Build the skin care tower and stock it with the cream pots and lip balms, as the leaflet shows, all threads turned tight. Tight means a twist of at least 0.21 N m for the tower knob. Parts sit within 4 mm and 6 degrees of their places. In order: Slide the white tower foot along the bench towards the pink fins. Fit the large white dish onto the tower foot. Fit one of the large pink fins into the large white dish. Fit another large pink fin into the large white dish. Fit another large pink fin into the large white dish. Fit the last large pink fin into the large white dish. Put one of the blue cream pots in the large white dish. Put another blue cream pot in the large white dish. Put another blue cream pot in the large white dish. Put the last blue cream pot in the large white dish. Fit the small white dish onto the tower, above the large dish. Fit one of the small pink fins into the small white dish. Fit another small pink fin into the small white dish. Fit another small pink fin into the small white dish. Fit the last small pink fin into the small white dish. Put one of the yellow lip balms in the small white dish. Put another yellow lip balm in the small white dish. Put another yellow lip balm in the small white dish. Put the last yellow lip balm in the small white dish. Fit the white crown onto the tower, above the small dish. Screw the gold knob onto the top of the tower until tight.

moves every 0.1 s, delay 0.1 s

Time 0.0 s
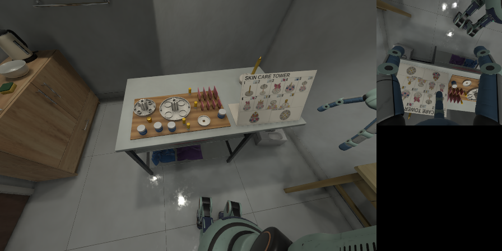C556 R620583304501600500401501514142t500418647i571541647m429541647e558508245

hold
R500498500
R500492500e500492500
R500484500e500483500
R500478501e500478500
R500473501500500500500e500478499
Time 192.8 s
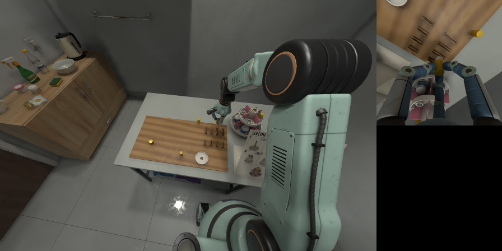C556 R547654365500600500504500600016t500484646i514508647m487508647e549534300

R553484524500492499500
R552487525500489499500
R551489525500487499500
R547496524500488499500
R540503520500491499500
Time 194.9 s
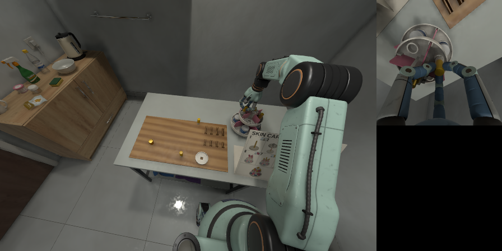C556 R590651385501600501475499597016t500484646i514508647m487507647e569549309

R500508500
R500507500
R500504500
hold
hold
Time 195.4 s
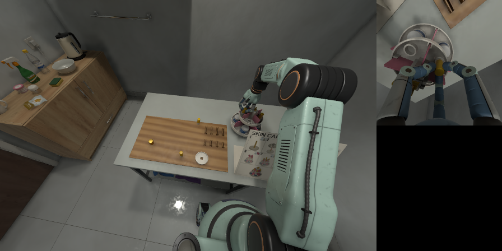C556 R590654385501600501475499597015t500484646i514508646m487507647e570551310

hold
hold
R500501500t500503499i496497498m504497498
Rt500501500i499500500m501500500
Rt500498500i502501500m498501500
Rt500496500i504502500m496502500
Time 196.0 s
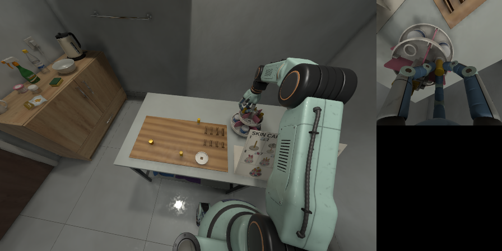C556 R590654385501600501475499597017t500483647i515508647m486508647e570551310

Rt500495500i504502500
Rt500497500m496502500
hold
Rt500499500
hold
hold
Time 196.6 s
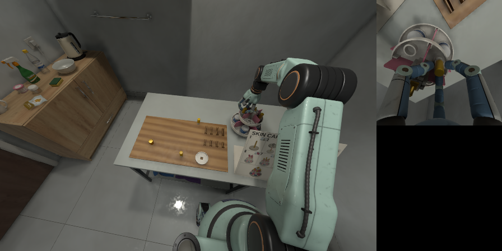C556 R590654385501600501475499597027t500479646i519511647m481511647e570551310

R500493500
R499485500
R495483500
R490486501500499500500
R479489502499498500500
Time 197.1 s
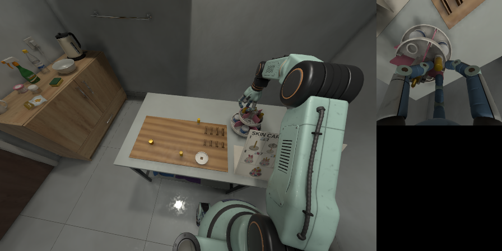C556 R588649386501600502475499597028t500478647i519511647m481511647e569549309

R468492503499497500500
R455499503500495500500
R444507502500495501500
R441516499500495501500
R442524497500495500500
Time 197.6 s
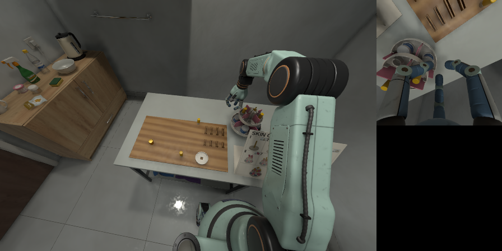C556 R566648387501600501468499595028t500478647i519511647m481511647e559546309

R444527496500496500500
R443529497500496501500
R444529498500497501500
R445529499500497500500
R450527499500497500500
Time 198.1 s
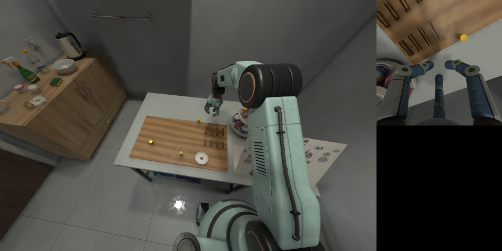C556 R535664385501600501461500592028t500478647i519511647m481511647e544551313

R457525499500498501500
R469520499500499501500
R482513499
R491507499
hold
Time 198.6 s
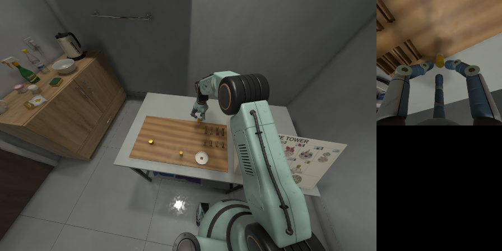C556 R517674384501600500459500591028t500478647i519511647m481511647e533560316

hold
hold
hold
R501507500t500497500i503502500m497502500
R501513500
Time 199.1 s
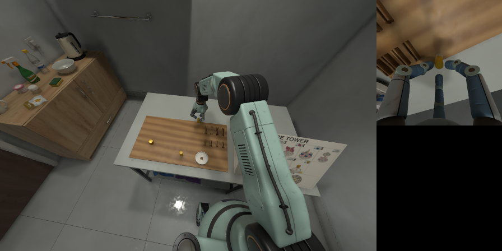C556 R517675384500600501459500591028t500478647i519511647m481511647e533561316

R500515501
R500512501
R500507500
hold
hold
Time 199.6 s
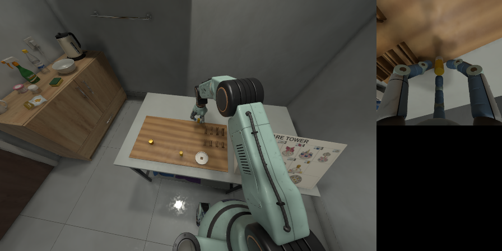C556 R517681385500600500459500591034t500475647i522512647m478512647e532565318

hold
Rt500505500i495497500m506497500
hold
Rt500505500i495497499
Rt500505500i494497499m506497499
Rt500505500m506497499
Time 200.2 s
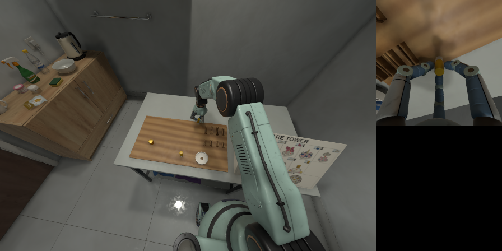C556 R517681385500600501459500591023t500480647i517510647m484510647e532565318

Rt500505500i496498500m505497500
Rt500501499i499499499m501499499
Rt500504498i494497497m505497497
Rt500506496i491495495m509495494
Rm508495495
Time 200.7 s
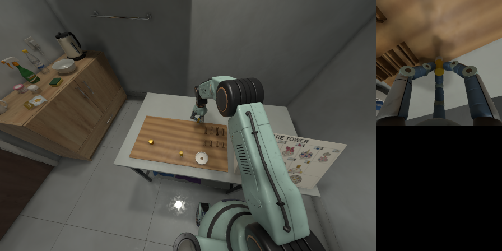C556 R517681385500600501459500591017t500483646i515508646m487508647e532565318

Ri492496496
Rt500506498m507496497
hold
hold
R500495500
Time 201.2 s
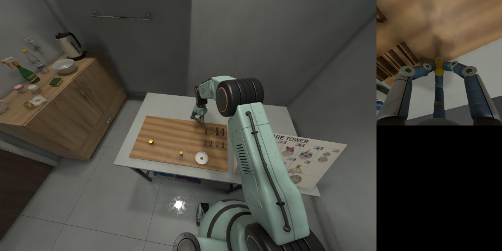C556 R517681385500600501459500591016t500484646i514508646m487508646e532565318

R501490500
R504488500
R509486500
R518480501
R526474502
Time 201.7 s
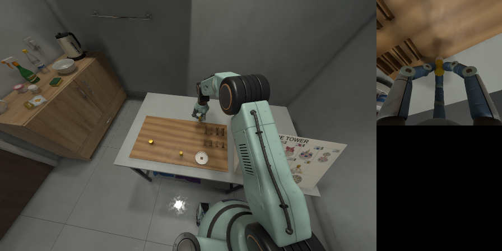C556 R520675385500600501459500591016t500484646i514508646m487508646e534561316

R535467503
R541463503
R544462504
R545463506
R546465507
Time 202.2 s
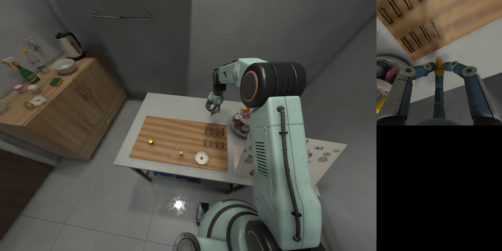C556 R541656387500600501459499591016t500484646i514508646m487508646e545550312

R547466508499500500500
R548467510
R549470511500500500500
R551475510
R553481508i493495497m508496496
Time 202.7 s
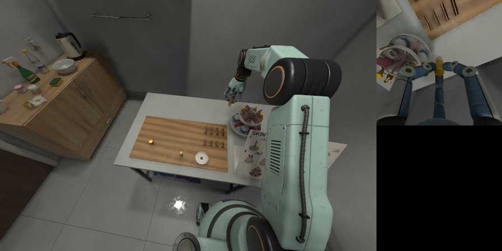C556 R567638392499600501459499591016t500484646i514508646m487508646e557547310

R556489506
R555498504
R552509501
R545517498
R535523496
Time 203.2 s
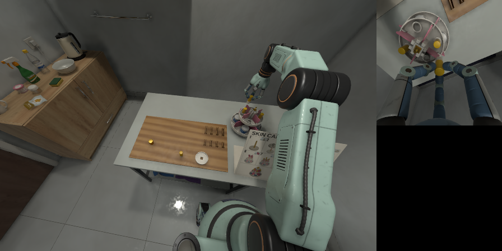C556 R596637394499600500459500591016t500484646i514508646m487508646e572555312

R526526496
R516523496500501500500
R508516496
R503509498
hold
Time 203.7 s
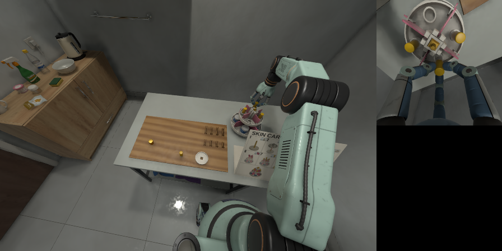C556 R607648391499600500459500591016t500484646i514508646m487508646e579561313

R500500500
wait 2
R500501500
R501503500500499500500
R501506500
R500508500
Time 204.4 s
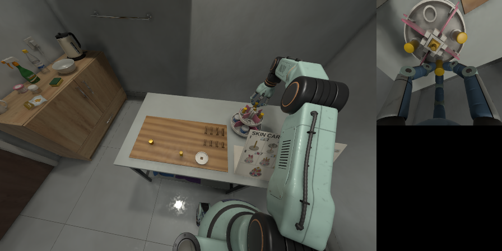C556 R607649392499600500459500591016t500484646i514508646m487508646e579561313

R500509500
R500509500
R500508500
R500507500
hold
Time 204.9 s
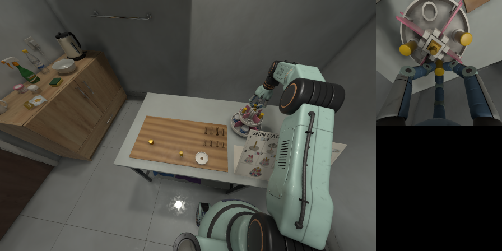C556 R607653391499600500459500591016t500484646i514508646m487508646e579563314

hold
hold
R500501500
hold
hold
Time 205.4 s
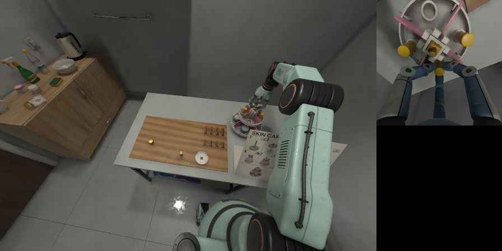C556 R607654392499600500459500591016t500484646i514508646m487508646e579564314

Rt500504498i494496497m506497497
Rt500501499i498499499m502499499
Rt500499500i501501500m499501500
Rt500497500i503502500m497502500
Rt500496500i504502500m496502500
hold
Ri502501500m497501500
Rt500499500m498501500
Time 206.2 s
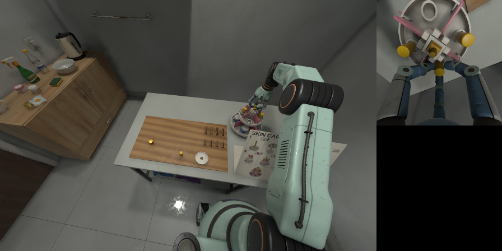C556 R607654391499600500459500591024t500480646i518510646m483510646e579564314

Rt500499500
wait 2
R500490500
R499480499
R495472496500499500500
R491470493500497500500
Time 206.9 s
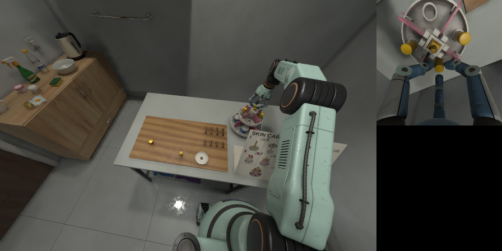C556 R607650391499600500459500591027t500478646i519511646m481511646e579562313

R483470488500495500500
R474474481500493500500
R464480474500490500500
R456487469499489500500
R450496468499489500500
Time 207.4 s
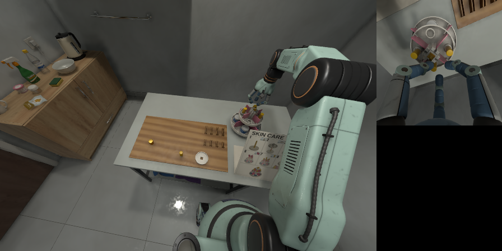C556 R596636383500600501449499586027t500478646i519511646m481511646e572543304

R448503469500491500500
R447509470499493501500
R448513471499494501500
R448516472499494500500
R448517472499494500500
